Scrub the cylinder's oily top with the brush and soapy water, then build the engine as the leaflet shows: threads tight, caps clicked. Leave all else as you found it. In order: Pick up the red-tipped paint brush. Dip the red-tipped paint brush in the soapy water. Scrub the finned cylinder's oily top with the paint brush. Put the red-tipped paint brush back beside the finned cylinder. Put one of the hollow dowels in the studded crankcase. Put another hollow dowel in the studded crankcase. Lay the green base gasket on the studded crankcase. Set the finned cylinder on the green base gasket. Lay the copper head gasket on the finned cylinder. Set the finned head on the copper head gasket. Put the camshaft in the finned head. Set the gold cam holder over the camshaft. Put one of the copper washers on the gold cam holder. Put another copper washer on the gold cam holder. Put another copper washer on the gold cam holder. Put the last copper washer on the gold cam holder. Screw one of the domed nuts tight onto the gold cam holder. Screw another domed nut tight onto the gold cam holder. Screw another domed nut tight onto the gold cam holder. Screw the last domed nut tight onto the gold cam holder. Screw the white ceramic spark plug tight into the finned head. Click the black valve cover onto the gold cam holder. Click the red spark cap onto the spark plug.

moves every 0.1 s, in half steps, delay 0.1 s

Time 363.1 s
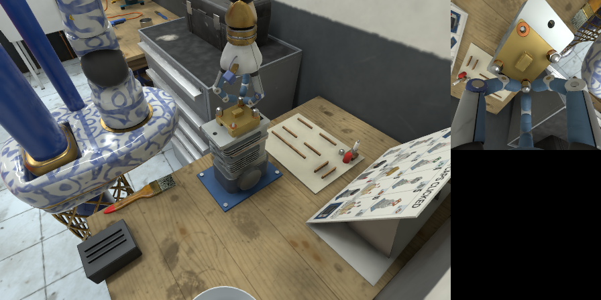C547 R505590376499600500430499571020t500482632i516509632m484509632e432494384

hold
R498498499500502500500t500503500i498499500m502499500
R500500500500504500500t500505500i496498500m504498500
R500500500500508500500
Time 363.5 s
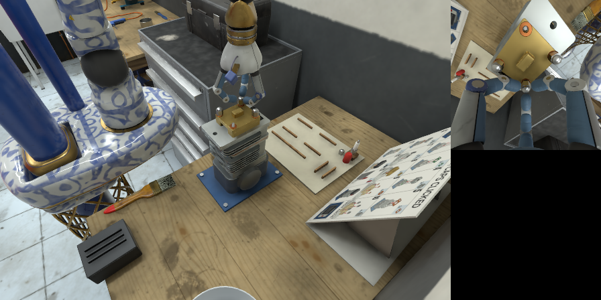C547 R505589375500600500429500571018t500484632i515509632m485509632e432494384

R500500500500520500500t500504500i496498500m504497500
R500500500500556500500t500504500i496497500m504497500
R500500500499592502500t500499500i496497500m504497500
R498500499499610502500t500500499i499499499m501499499
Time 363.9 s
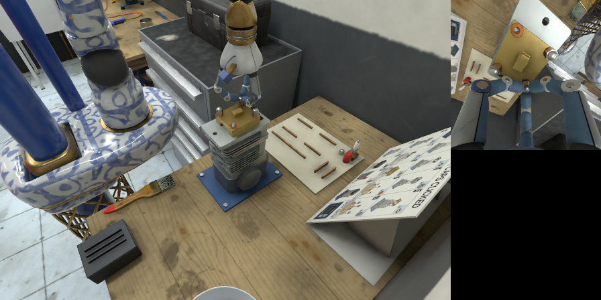C547 R506589375500600500446500584010t500487633i512507633m489507633e432494385

R498502499499614502500t500503497i496498496m505497496
R499502497499614502500t500506497i492496494m508496494
R501502498499612502500t500507496i492495494m509495493
R500500500497612501500
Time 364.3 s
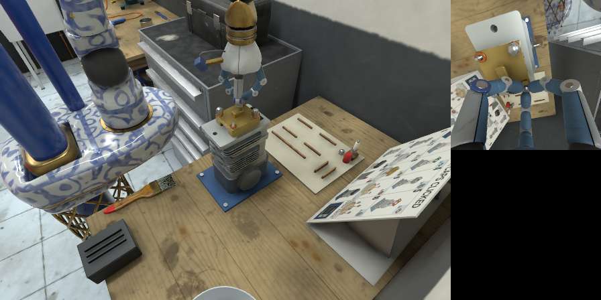C547 R505589375500600500528500596010t500487632i511507632m488506633e433494387

R498500499497614501500
R498500499500614500500e498500499
R498500499500612500500
R498500499500612500500
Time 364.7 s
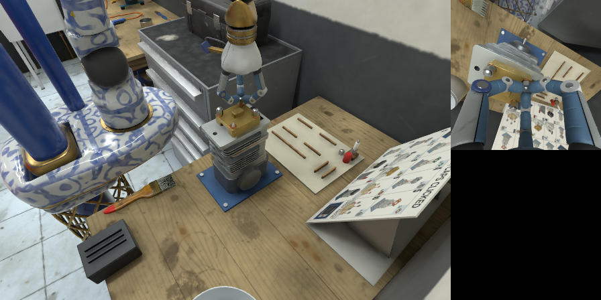C547 R505589376500600500591501542009t500488632i511507632m489506632e433494388

R498502499499614502500
R498502499499614502500
R498502499499612502500
R498502499500612500500
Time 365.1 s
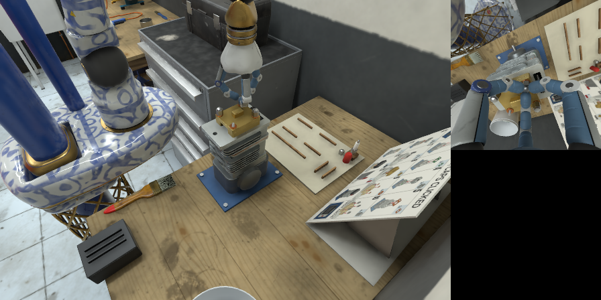C547 R505589376499600500586501449009t500488632i511507632m489506632e433493389

R498502499500614500500
R498502499499614502500
R498502499499612502500
R498502499497612501500i493493494m509497494
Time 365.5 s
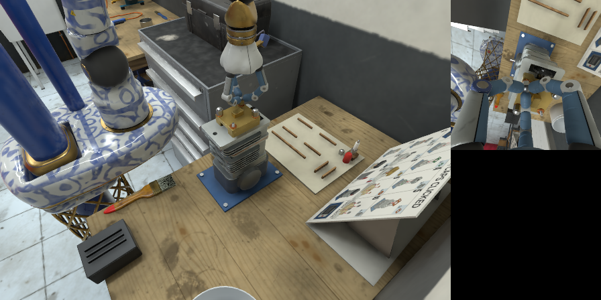C547 R505589376499600500527501404009t500488632i511507632m489506632e433493390

R498502499497612501500
R498502499500614500500e500500496
R498502499500614500500
R498502499499612502500
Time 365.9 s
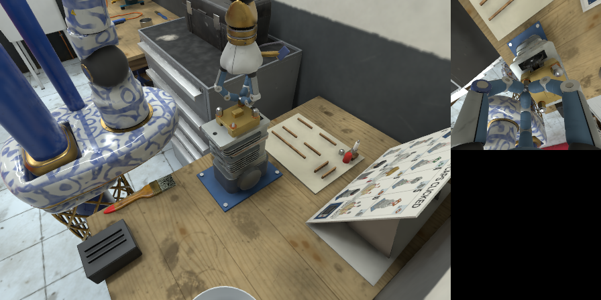C547 R505589376500600500445500416009t500488632i511507632m489506632e433493391

R500502500499604502500
R500502500499566502500
hold
hold
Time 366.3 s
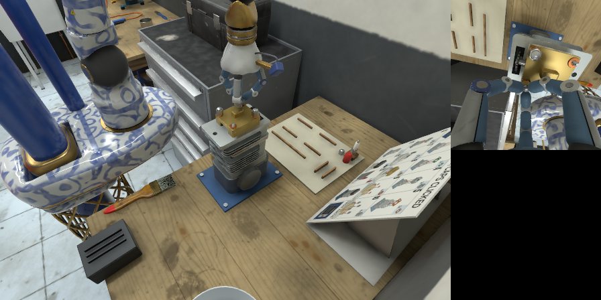C547 R505589376499600500404499472009t500487632i511507632m489506632e434493391

R498502499500500500500
Rt500505497i495495496m507498496
R498502499500498500500t500502499i498498499m502499499
R498502499500494500500t500499500i501500500m499500500
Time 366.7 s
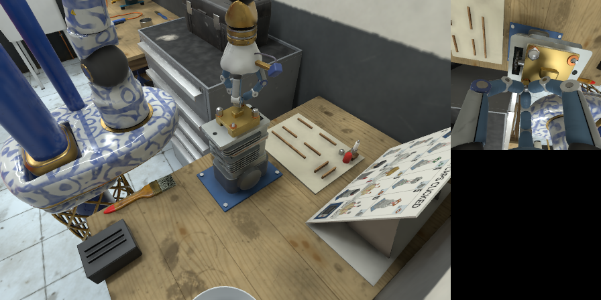C547 R505589376499600500403499474009t500487632i511507632m489506632e434493391

R500502500500488500500t500498500i501501500m499501500
R500502500500474500500t500498500i502502500m498502500
R500500500500438500500t500497500i503502500m497502500
R500498500500404500500t500497500i504502500m496502500
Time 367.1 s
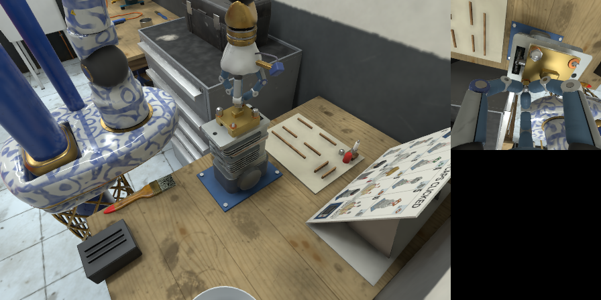C547 R505590376499600500407499464012t500486632i512507632m488507632e434493391

R500500500501390498500t500497500
R500500500503388499500
R500500500502388501500
R500500500500388500500
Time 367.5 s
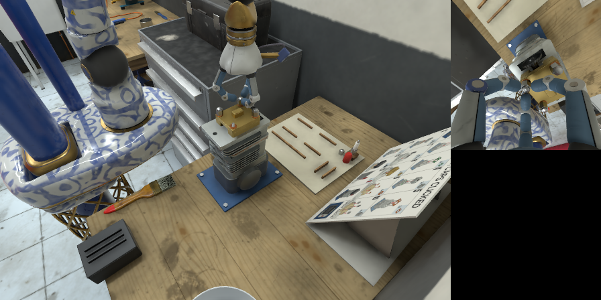C547 R505590376499600500459500409020t500482632i515509632m485508632e434493391

R498500499501388498500e494500493
R498498499501388498500
R501498498503388499500
R502500501502388501500
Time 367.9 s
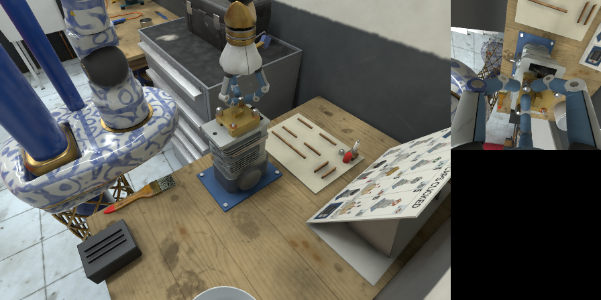C547 R505590375500600500542500409020t500482632i516509632m484509632e433493390

R500500500500388500500
R500500500501388498500
R500500500501388498500
R501500498500388500500
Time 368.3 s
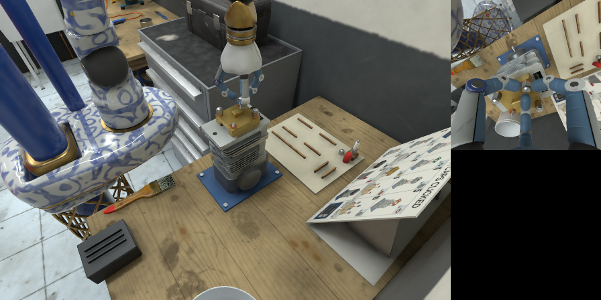C547 R505590376500600500596500472020t500482632i516509632m484509632e433493389

R501498498500388500500
R500498500501386498500e498502489
R500500500501388498500
R500500500500388500500
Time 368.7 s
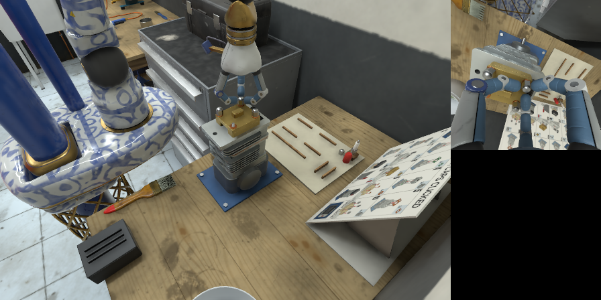C547 R505590375500600500584500555020t500482632i516509632m484509632e433494388

R501500503500388500500
R502500501500388500500
R500500500501388498500
R499500502503388499500
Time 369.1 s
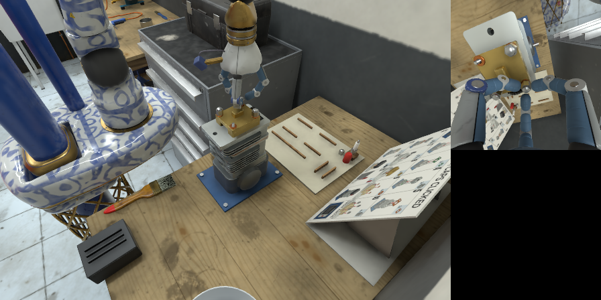C547 R506590375500600500514500599020t500482632i516509632m484509632e433494387

R499500502500388500500
R500500500500396500500e497502486
R500498500500434500500
hold
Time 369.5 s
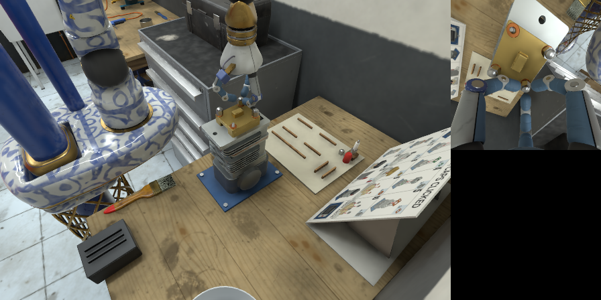C547 R505590376499600500432499573020t500482632i516509632m484509632e432494384

R500500500
hold
Rt500503501i498499501m502499501
Rt500505501i496498501m504498501
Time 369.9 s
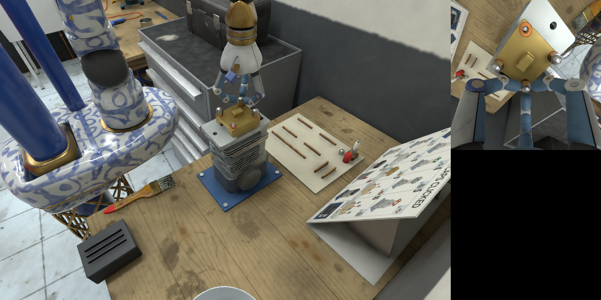C547 R505590375499600500429500570020t500482632i516509632m484509632e432494384

R500500500500504500500i496497500m504498500
R500500500500510500500t500505500i495497500m505498500
R500500500500520500500t500505500i495497500m505497500
R500500500500554500500t500500499i495497500m501500500
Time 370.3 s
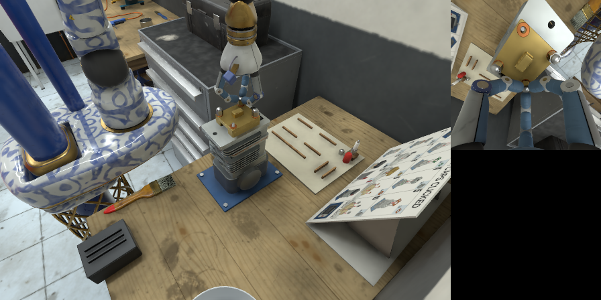C547 R506590375499600500433500574010t500487633i511507633m488507633e432494384

R500502500500592500500t500502498i497498497m503497497
R500502500499610502500t500503497i495497495m505496495
R500502500499614502500
R500502500499614502500i495498496
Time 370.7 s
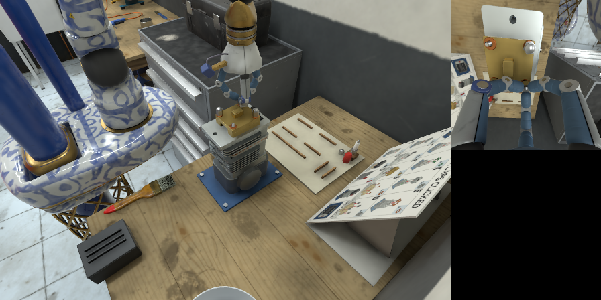C547 R505590376499600500495500600010t500487633i511506633m489506633e432494386

R501502498499614502500t500504498i495497496m506496496
R501502498499614502500i495497496e500500500
R499500497498614499500
R499502497498614499500
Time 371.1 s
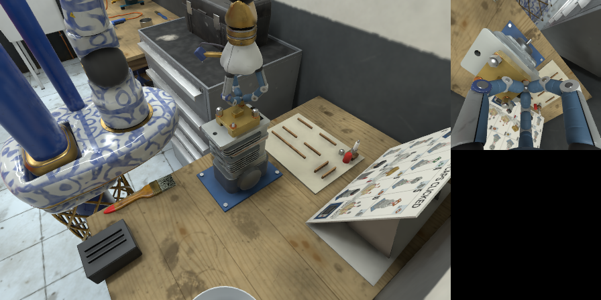C547 R505590376500600500573500568009t500488632i511507632m489506633e433494388

R500502500499612502500t500504497i493495495m507495495
R500502500501612503500t500505497i492495494m508495494
R498502499500612500500
R498502499498614499500t500506496i491494493m509495493
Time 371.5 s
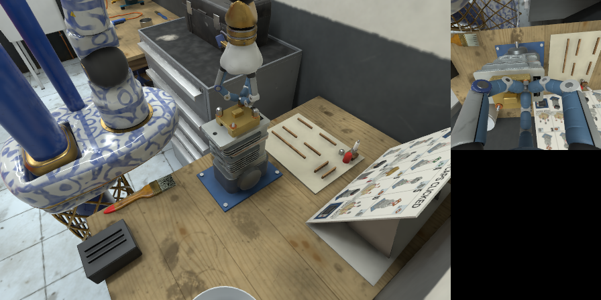C547 R505590376499600500599501490009t500488632i511507632m489506633e433494389

R498502499499614502500
R498502499499612502500
R498502499499612502500e500500496
R498502499500614500500
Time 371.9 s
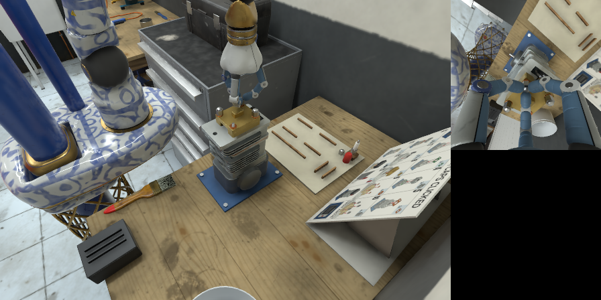C547 R505590376499600500557500418009t500488632i511507632m489506633e433494390

R498502499500614500500
R498502499499612502500
R498502499499612502500
R498502499497614501500
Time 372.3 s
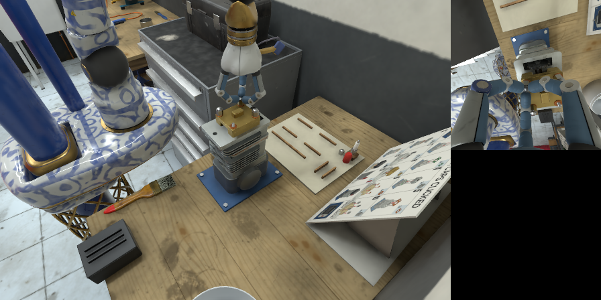C547 R506590376499600500475500403009t500488632i511506632m489506632e434494390

R498502499497614501500
R498502499500612500500
R498502499500604500500
R498502499499566502500
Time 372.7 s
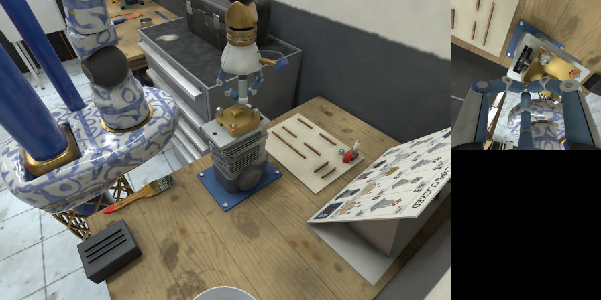C547 R506590376500600500411500455009t500488632i511506632m489506632e434493391

hold
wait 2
Rt500503499i495497497m505498497
R498502499500496500500t500499500i499500500m501500500
R498502499500488500500i501500500m499500500
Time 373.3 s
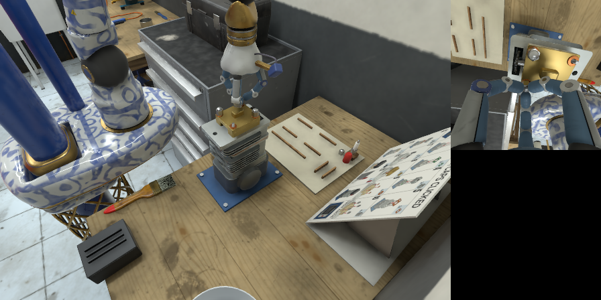C547 R506590376499600500404500474009t500488632i511506632m489506632e434493391

R498502499500474500500t500498500i502501500m498501500
R500502500500440500500t500498500i503502500m497502500
R500500500500408500500t500497500i503502500m497502500e499500491
R500500500500394500500t500496500i503502500m497502500
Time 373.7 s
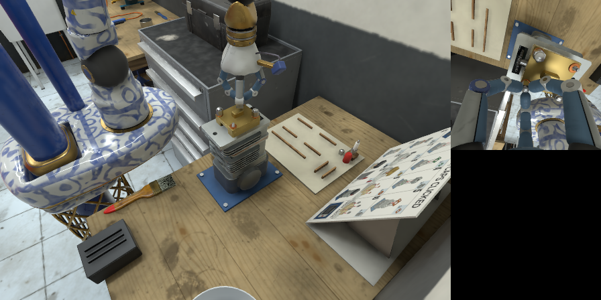C547 R505590376499600500413500452013t500486632i512507632m487507632e434493391

R498500499503394499500
R499498502503394499500i502501500
R500498500501392498500m499501500
R500500500500392500500
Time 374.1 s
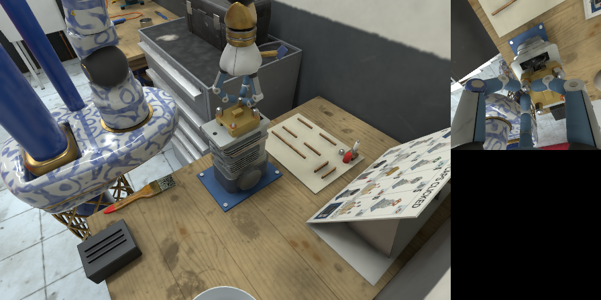C547 R505590376499600500474500403020t500482632i515509632m484508632e433493390

R500500500500392500500
R501500498501392498500
R501500498503394499500
R500500500500394500500e500502489
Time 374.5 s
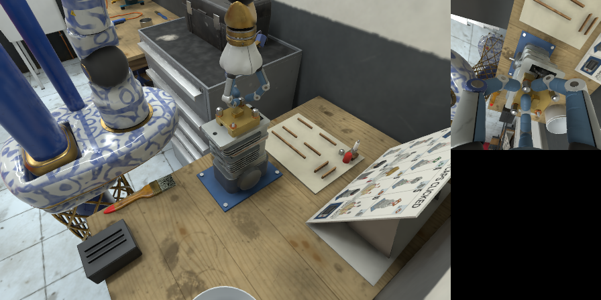C547 R505590375500600500554500416021t500482632i516509632m484509632e433493390

R500500500500392500500
R498498499500392500500
R500498500501392498500
R502500501501394498500
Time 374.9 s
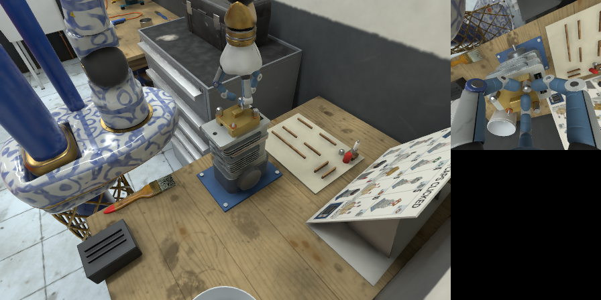C547 R505590375499600500598500481021t500482632i516509632m484509632e433494389

R502500501500394500500
R500500500500392500500
R500500500500392500500
R500500500500394500500
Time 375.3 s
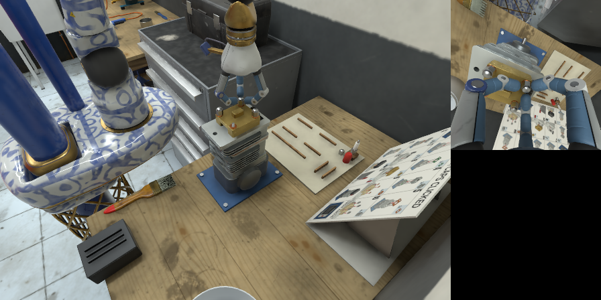C547 R505590375500600500581500559021t500482632i516509632m484509632e433494388

R500500500502400501500e499502487
R500498500502438501500
R501498498500478500500
hold
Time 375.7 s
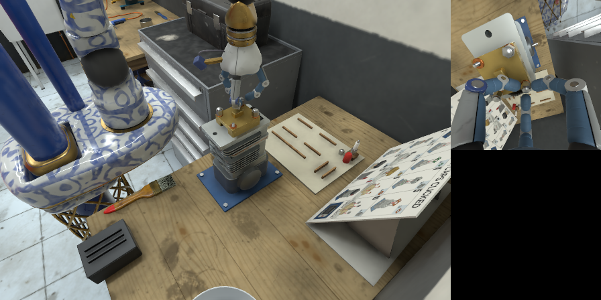C547 R505590375499600500527500596021t500482632i516509632m484509632e433494387

hold
R500500500500504500500t500503500i498499500m502499500
R500500500500506500500t500505500i496498500m504498500
R499500502500508500500m504498500
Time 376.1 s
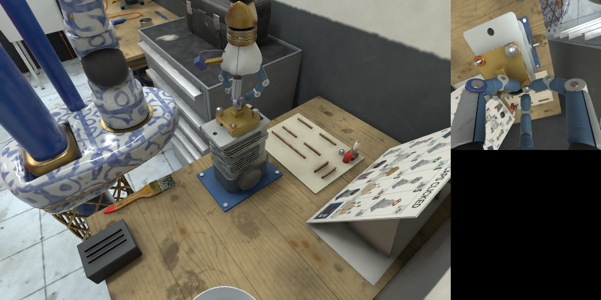C547 R505590375499600500526500597020t500482632i516509632m484509632e433494387

R500500500500518500500t500504500i496498500m504498500
R500500500500554500500t500504500i496498500m504498500
R498500499500590500500i496498500m504498500
R498500499500604500500t500500499i498499499m501499499
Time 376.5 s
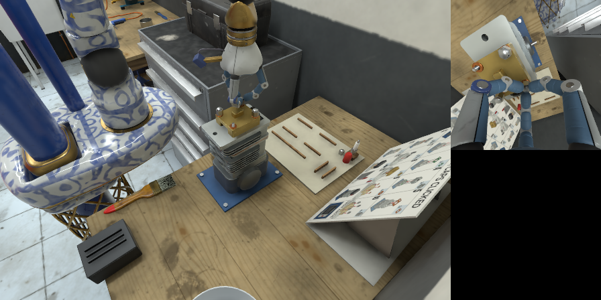C547 R505590375500600500545500589011t500487632i512507633m488507633e433494387

R500502500499608502500t500502498i495497496m505497496
R500502500499608502500
R498502499499608502500
R498500499499608502500t500503498i495497496m506497496
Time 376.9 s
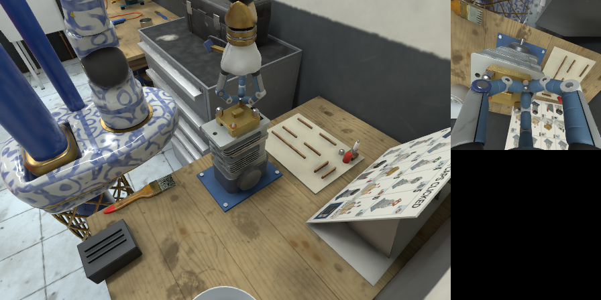C547 R505590376500600500596500529010t500487632i511507633m489507633e433494389

R498500499499608502500t500503498i494496496
R498500499498608499500t500504497i493495495m507496495e499500497
R498500499498608499500
R498500499500608500500t500505497i492494494m508496495
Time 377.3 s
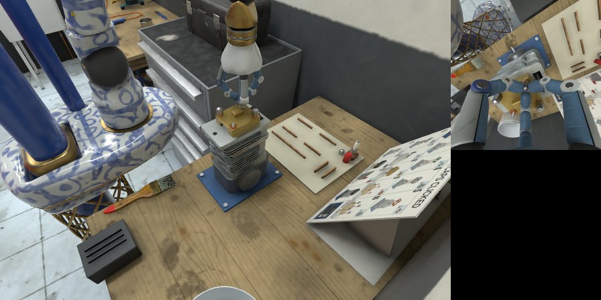C547 R505590376500600500580500441009t500488632i511507632m489506632e433494389

R498502499499608502500t500506496m508496494
R498502499499608502500
R498502499500608500500
R500502500500608500500
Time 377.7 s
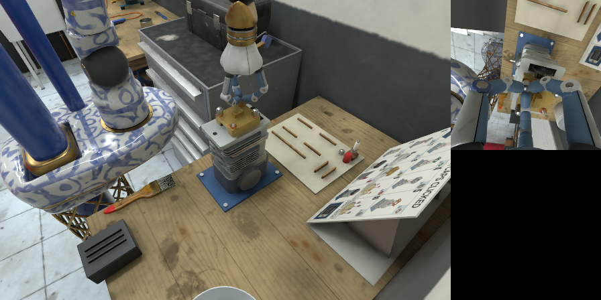C547 R505590376499600500521500402009t500488632i511507632m489506632e433494390

R500502500499608502500
R500502500499608502500
R500502500497608501500
R500502500497608501500
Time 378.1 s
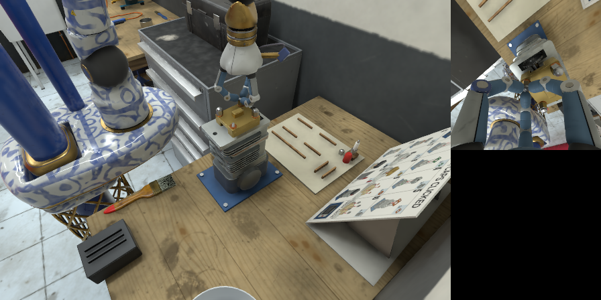C547 R505590376499600501443500418009t500488632i511507632m489506632e434494391

R498502499500602500500
R498502499500564500500
hold
hold
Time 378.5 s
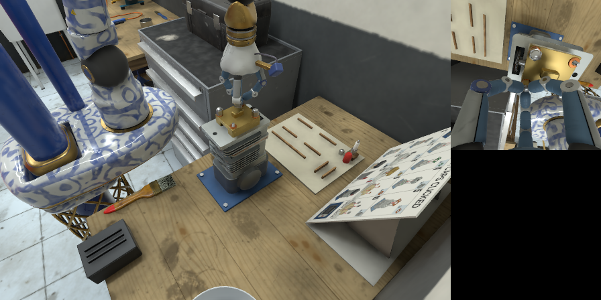C547 R505590376500600500404500473009t500487632i511507632m489505632e434493392

Ri492494493m508497494
Rt500504497i494495495m506498496
Rt500501499i498498499m502499499
R500500500500496500500t500499500i501500500m499500500
R500500500500488500500t500499500i501501500m499501500
R500502500500474500500t500498500i502502500m498502500
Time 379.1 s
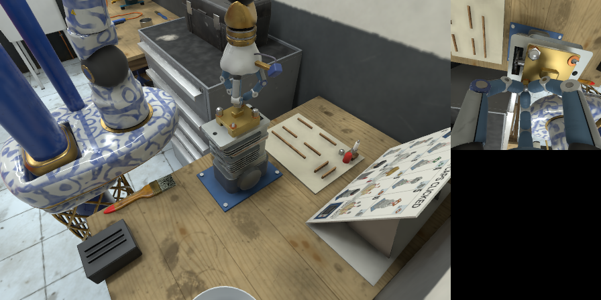C547 R505590376500600500404500472010t500487632i512506632m489505632e434493392

R500502500500438500500t500497500i503502500m497502500
R500500500500404500500t500497500e499500491
R500498500502388501500m498501500
R499498497503386499500m498501500
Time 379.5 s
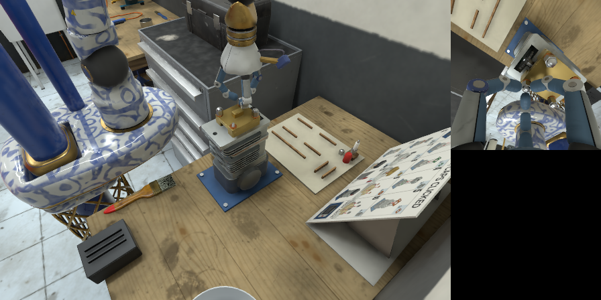C547 R505590376499600500433499426017t500483632i514508632m486507632e434493391

R500500500503386499500
R500500500501386498500t500500501
R500500500501386498500m500501501
R500500500500386500500
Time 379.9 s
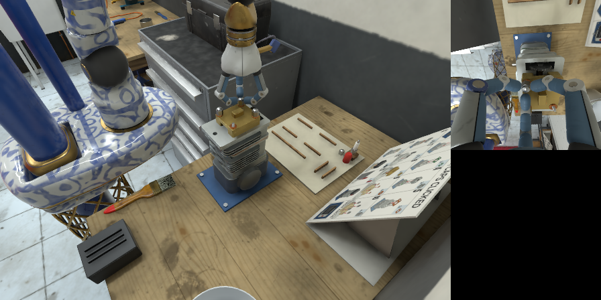C547 R505590376500600500513500401018t500483632i515509632m485508632e433493390

R500500500500386500500
R501500498502386501500
R501498498503386499500e497502490
R500498500501386498500
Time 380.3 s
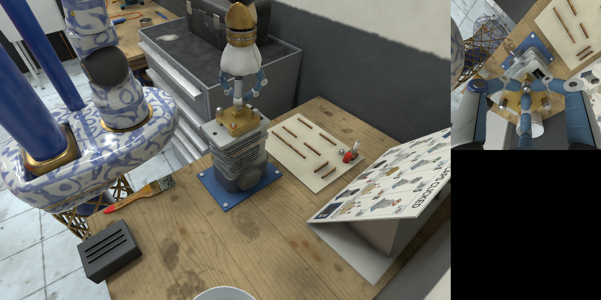C547 R505590376499600500584501446018t500483633i515509632m485509633e434494390

R498500499501386498500
R500500500500394500500
R501500498500434500500
R500500500500476500500
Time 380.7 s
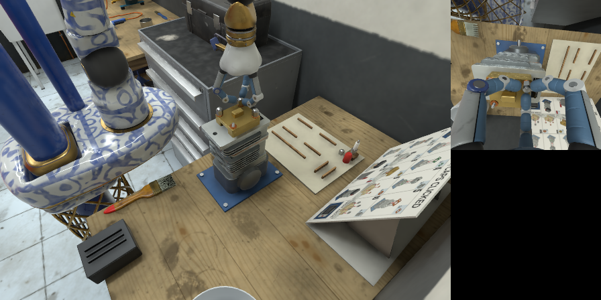C547 R505590375500600500597501522018t500483633i515509632m485509633e433494389

hold
hold
R500500500500502500500t500503500i498499501m503498500
R500502500500504500500t500505500i496498501m505497500
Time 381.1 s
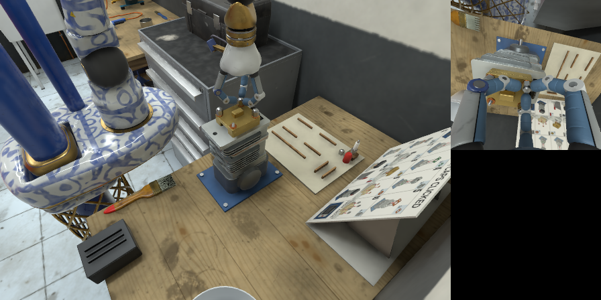C547 R505590375500600500596501527018t500483633i515509632m485509633e433494389

R500502500500506500500t500505500i496497500
R500502500500514500500t500505500i495497500m505497500
R500502500500552500500t500502500i500500499m500500499
R500502500500592500500t500509492i486492488m514492488
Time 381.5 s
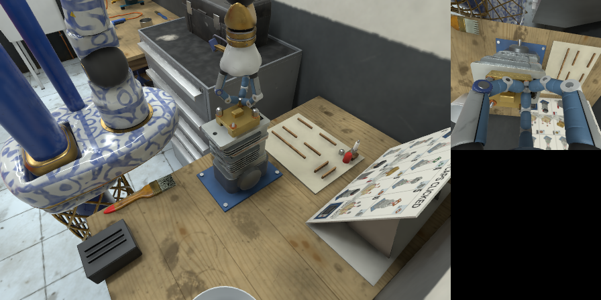C547 R505590375500600500599500516010t500488633i512507634m489507634e433494389

R500502500499610502500t500519483i474486473m525485473
R500502500499612502500t500525475i468482460m531481460
R500500500500612500500t500524476i469482461m531482461e499500497
R501500498500612500500
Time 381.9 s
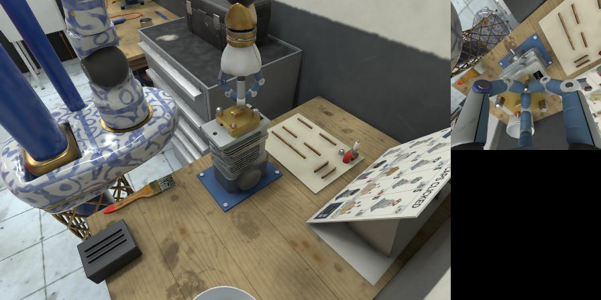C547 R505590376499600500579500439009t500489632i512507633m489506633e434494390

R501500498499612502500
R501500498499612502500
R499500497498612499500
R499500497498610499500
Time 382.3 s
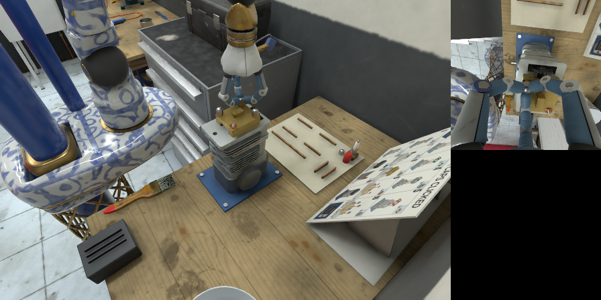C547 R505590376499600500507500400009t500489632i512507633m489506633e434494390

R499500497499594502500
R499500497499576502500
R501502498500562500500
R501502498500552500500t500526474i465485459
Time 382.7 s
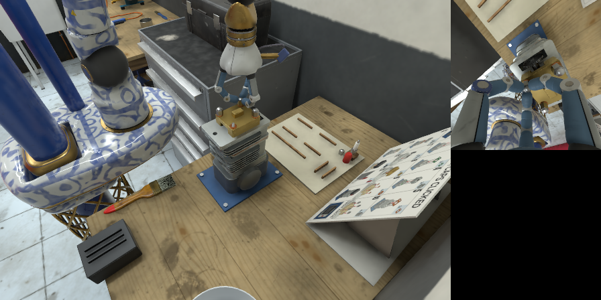C547 R505590376499600500446500416011t500488633i515504633m491508633e434494391

R499502497499544502500
R500502496499540502500
R500502496500538500500
R500502496500534500500i463492460m527476460
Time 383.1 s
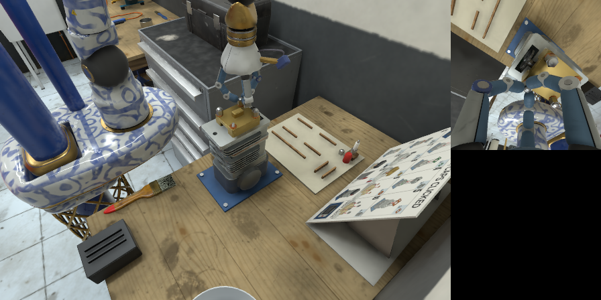C547 R505590376499600500422500438011t500489633i516499632m493511633e434494391

R498502493500522500500
Rt500523476i470495468m525473460
Rt500523477
Rm524473461
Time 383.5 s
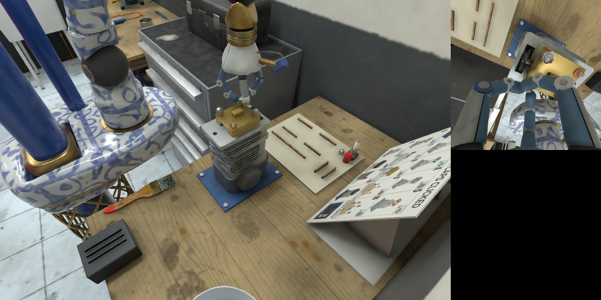C547 R506590377500600500414500449009t500490632i511494629m494513632e434494391

Rt500519483i475493476m523478469
Rt500507495i490498494m509491493
Rt500499500i500501500m500500501
Rt500499500i501501500m499501500
Rt500499500i502502500m498502500
R500502496t500499500i502502500m498502500
